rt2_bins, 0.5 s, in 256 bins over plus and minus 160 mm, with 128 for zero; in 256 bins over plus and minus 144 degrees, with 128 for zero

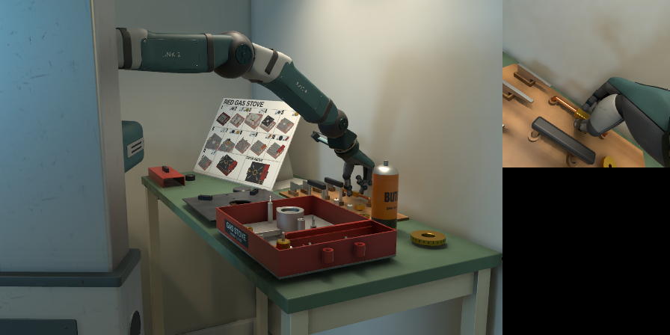R 584 -575 37, 16 8 -98, 46 -89 0, 12, tips 15 28 124, 15 66 125, 6 43 74. Base. Camera -839 -355 383, 98 5 -19, 5 -100 -1

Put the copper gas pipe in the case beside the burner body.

0 128 128 128 128 128 128 249 128 133 128 128 121 128 128 128 128 128 128 128
